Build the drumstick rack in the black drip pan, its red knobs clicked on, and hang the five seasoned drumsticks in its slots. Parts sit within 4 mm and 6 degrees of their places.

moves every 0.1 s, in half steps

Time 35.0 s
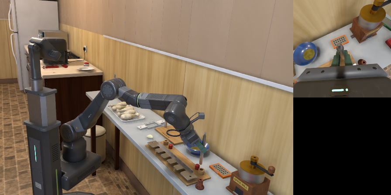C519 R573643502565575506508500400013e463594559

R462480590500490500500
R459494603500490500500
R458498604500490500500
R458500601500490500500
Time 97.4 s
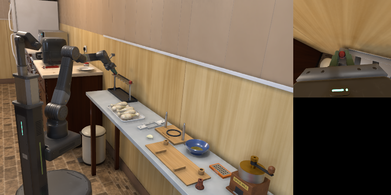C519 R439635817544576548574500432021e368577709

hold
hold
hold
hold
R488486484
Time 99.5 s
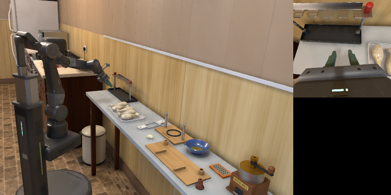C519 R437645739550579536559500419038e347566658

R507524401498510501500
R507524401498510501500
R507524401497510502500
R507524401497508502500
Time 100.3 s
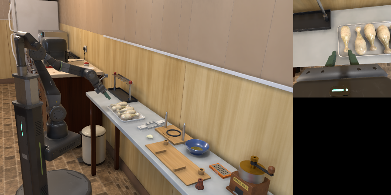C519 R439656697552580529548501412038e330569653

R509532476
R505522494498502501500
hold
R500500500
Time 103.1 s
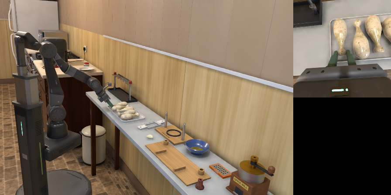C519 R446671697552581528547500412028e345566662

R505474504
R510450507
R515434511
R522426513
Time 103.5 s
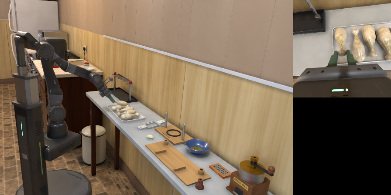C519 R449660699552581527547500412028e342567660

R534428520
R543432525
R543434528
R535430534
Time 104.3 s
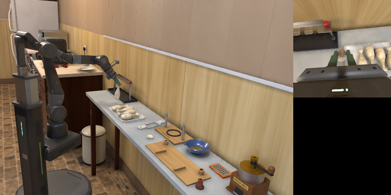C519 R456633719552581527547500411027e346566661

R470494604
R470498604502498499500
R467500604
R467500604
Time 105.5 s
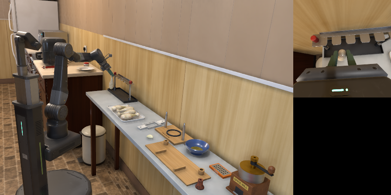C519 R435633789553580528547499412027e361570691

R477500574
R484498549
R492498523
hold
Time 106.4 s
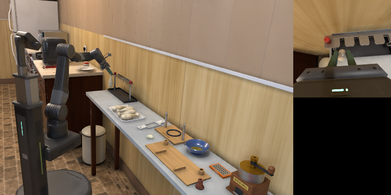C519 R432633798553580528547500412027e362572700

hold
R499496496
hold
hold
R518500507495500496500
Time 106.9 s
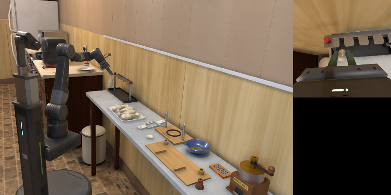C519 R433633798553580528547499412027e362572699

R536500516491500494500
R545500521
R544498520499500498500
R536504516
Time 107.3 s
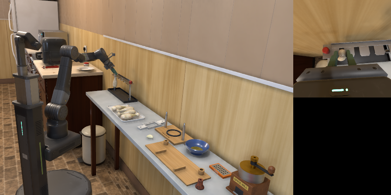C519 R443634803555580525547494412027e366576707

R524508512500500500511
R512504506
hold
hold
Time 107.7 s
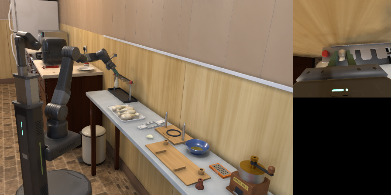C519 R445635804555580524547495412033e368577710

R499498498
hold
hold
hold
R482484489
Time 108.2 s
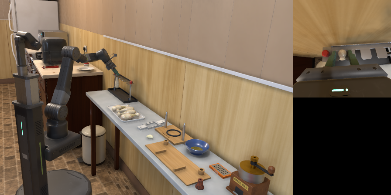C519 R445635804555580525547495412038e368577710

R465472473
R466472448
R480484425
R501502407501502502500
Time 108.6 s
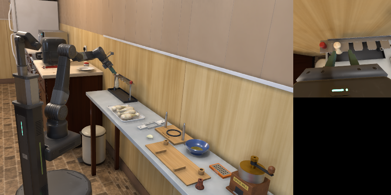C519 R439630794555580525547495412038e364572699

R521520400
R530526399500502503500
R530526399500502503500
R529526397500502503500
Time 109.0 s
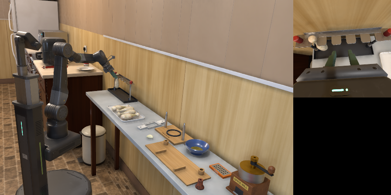C519 R444635772554580525546496411038e361568684

R529526397500502503500
R530526399
R530524399500502503500
R528524400
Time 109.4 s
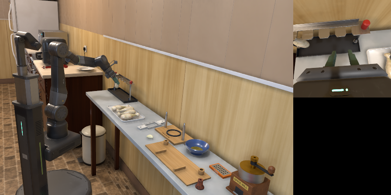C519 R451641749553582524545497411038e358567673

R528526400501502502500
R530526399501504502500
R530526399
R528526400498502501500
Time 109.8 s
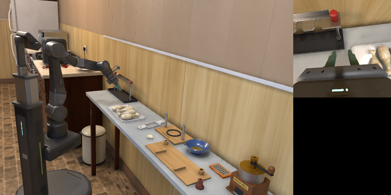C519 R458647726552582524544499410038e354566667

R528526400500502503500
R528526400500502503500
R528526400
R530528406500502503500
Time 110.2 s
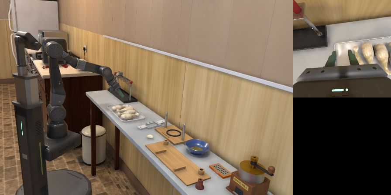C519 R464653704551583524543500410038e354566666

R530530416
R528532447498502501500
R523530478
R512520496
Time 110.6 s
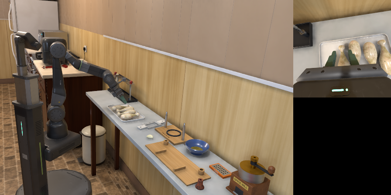C519 R471660691550583524542500409038e361566668

hold
hold
hold
hold
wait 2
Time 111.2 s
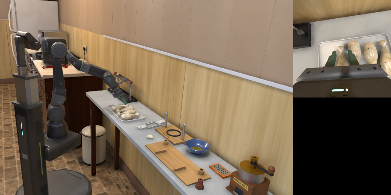C519 R471661691550583523542500409038e361567668

R498500501
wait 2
R505512506
R514524512500496500500
R521532515500494500500
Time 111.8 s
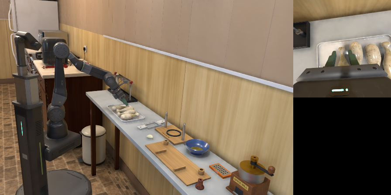C519 R473665693549584524544500410038e365567669

R521536515500496500497
R517532513500496500496
R513524511500496500500
R506512505
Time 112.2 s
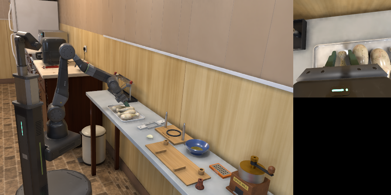C519 R477672696548584526546500411035e373568672

hold
R497498500500500500497
hold
R498498501500500500497
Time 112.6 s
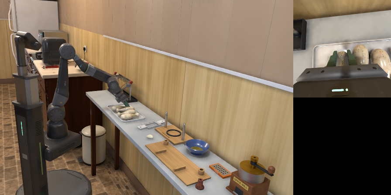C519 R477672696548584526546500411028e373568672

hold
R499500498500500500497
R499500498
hold
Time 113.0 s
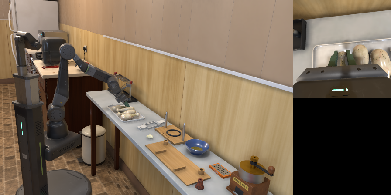C519 R477672696548584526546500411027e373568672

R498498501499500498496
R498498501499500498509
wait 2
R498500501500500500497
R498500501500500500509
hold
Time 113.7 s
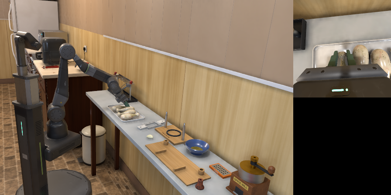C519 R477672696549584525547500411027e373568672

hold
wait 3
R493476498
R488452494
R483434490
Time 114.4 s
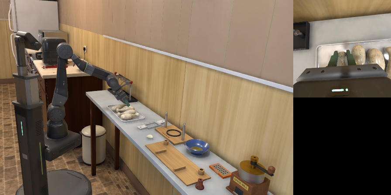C519 R475665695549584525546500411027e369568671

R477428489500500500509
R468430484
R460436480
R455438479
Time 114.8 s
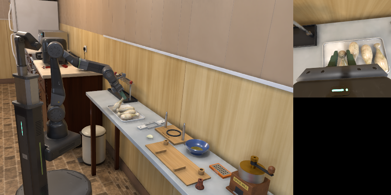C519 R468650691549584525546500411027e356566666

R454436484
R463430507
R475428533
R479450563
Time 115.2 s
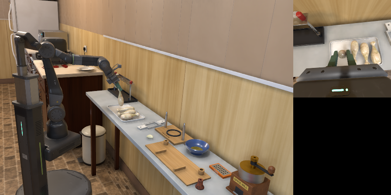C519 R461635695549584525546499411027e344566662

R477474587502500499500
R475490598
R475496601502498499500
R476500599502498499500
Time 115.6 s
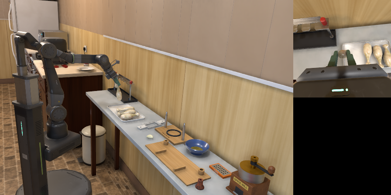C519 R455633716549583525546499411027e345566660

R476500599
R476500599
R475500601502498499500
R475500601503498498500
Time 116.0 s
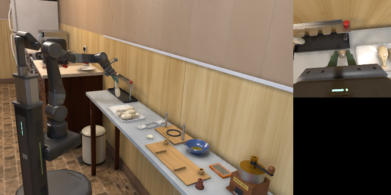C519 R451633735550583526547499412027e351566664

R476498599
R476498599502500499500
R476500599
R476500599
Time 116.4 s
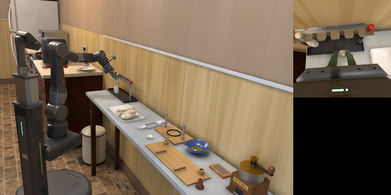C519 R445633761551582526547500412027e357567674

R475500598502498499500
R477498594
R480498587
R483498567502500499500
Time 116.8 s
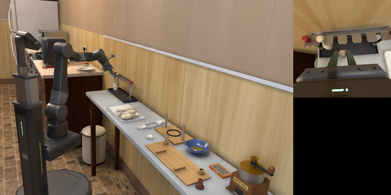C519 R440633781551582527547500412027e362569688

R487498547
R494498522
hold
hold
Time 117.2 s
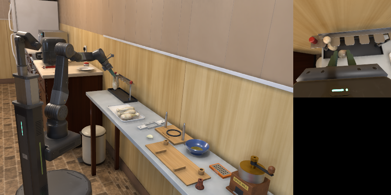C519 R439633786551581527547500412027e362570692

R498498497
hold
R510500503503500500500
R528502511507500502500
R543504518508500504500
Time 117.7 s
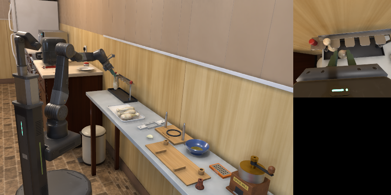C519 R442634787550581529547503412027e364571694

R547500523
R541500522
R533504518
R523504511502500499511
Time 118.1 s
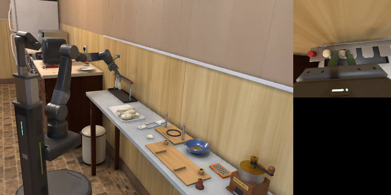C519 R451635792549581531547505412027e369573700

hold
hold
hold
R499498498
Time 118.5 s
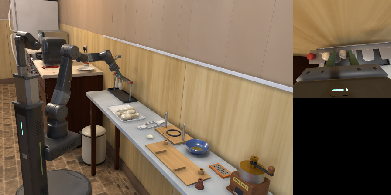C519 R452635793550581531547505412038e370574701

hold
hold
hold
hold
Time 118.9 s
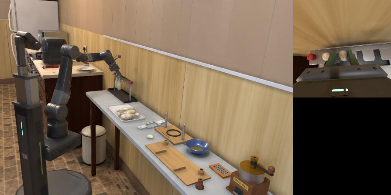C519 R452635793550581531547505412038e370574701

hold
R499498496
hold
hold
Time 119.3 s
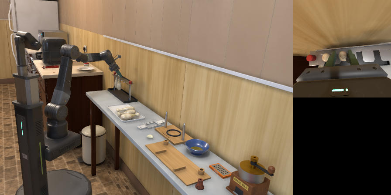C519 R452635792550581531547505412038e370574701

hold
R482484489
R464472474
R459472451
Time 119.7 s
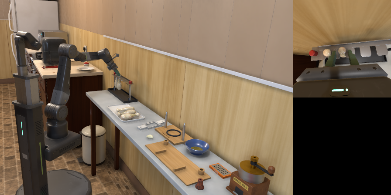C519 R447631789550581531547505412038e367572697

R466482430
R482498411
R498516400497500500500
R506524396
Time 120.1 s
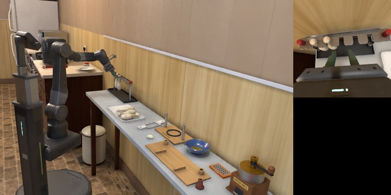C519 R445633769550581531547504412038e360568682

R506524396
R506524396
R506524396499500498500
R506524396
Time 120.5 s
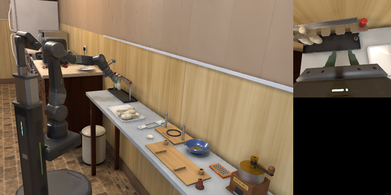C519 R446638746550581531548504412038e354566668

R507524398497500500500
R507524398
R507524398
R505524399
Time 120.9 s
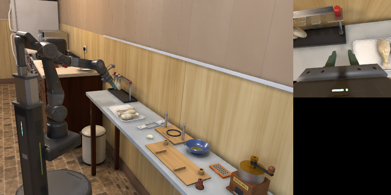C519 R448644723550581531548503412038e346566659

R505524399496502498500
R507524398
R506524396
R507524398
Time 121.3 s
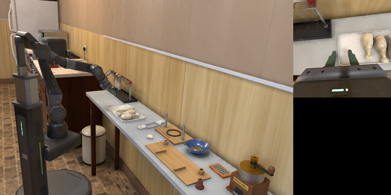C519 R449649700551581530547502412038e338567657

R507524398497500500500
R507526398
R508526400497500500500
R509526404
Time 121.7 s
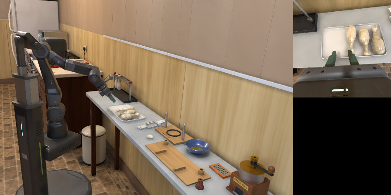C519 R450655677552581529548501412038e336567662

R512528415
R517532445
R518532477
R511520495
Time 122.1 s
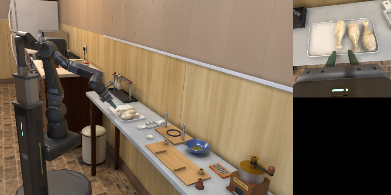C519 R454661667551581529548501412038e344566665

hold
R498498501499500498500
hold
hold
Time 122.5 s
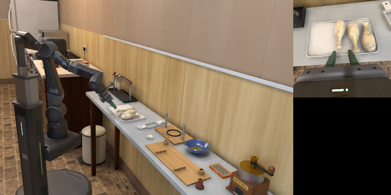C519 R454661667552581528548500412038e344566665

hold
hold
R500500503
R501502504
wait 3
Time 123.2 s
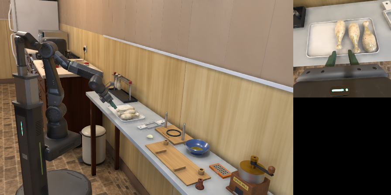C519 R454662668552581528548500412038e345566665

R501506512500508500500
R507514522500514500500
R516528528500514500500
R523538528500512500497
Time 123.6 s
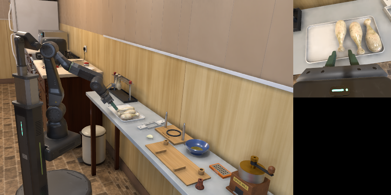C519 R457666672554581523540500408038e347566665

R523536521500508500496
R518528511
R511516505
hold
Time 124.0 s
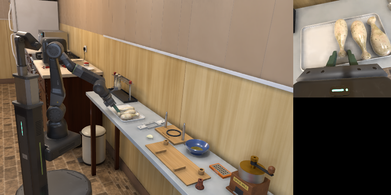C519 R460672674555581522537500407034e355566666

R499500498500500500497
hold
R498498501500500500497
hold
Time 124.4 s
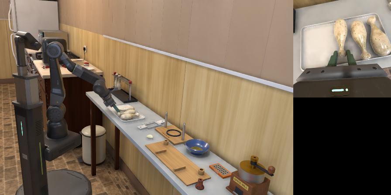C519 R460672674555581522537500407029e355566666

R498500501500500500497
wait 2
R500498500500500500496
R500498500500500500509
hold
R498500501499500498497
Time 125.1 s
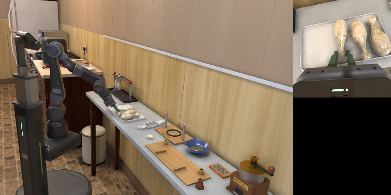C519 R460672674554581522537501407027e355566666

R498500501499500498496
R498498501500500500509
hold
hold
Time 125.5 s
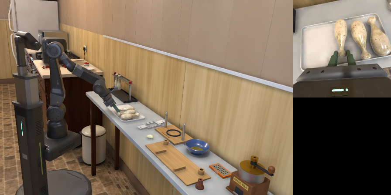C519 R460672674555581522537500407027e355566666

hold
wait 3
R504476502
R511450505
R516432508
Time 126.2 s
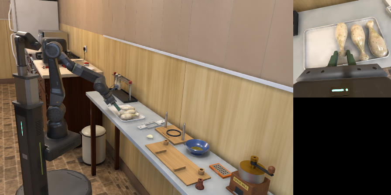C519 R461666675554581522537500407028e353566665

R523426511
R536428516
R547434520
R545434524
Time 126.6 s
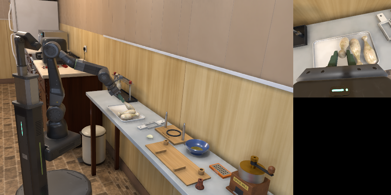C519 R469651678554581522537500407027e352566665

R536430528
R516428543
R495432558
R478454578500498497500
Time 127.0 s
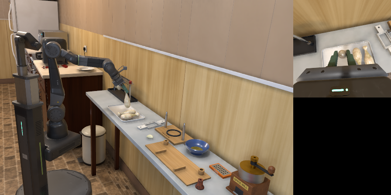C519 R473636687554581522537500407027e352566665

R468480595502496499500
R467494604502494499500
R467498604
R465500605500496500500
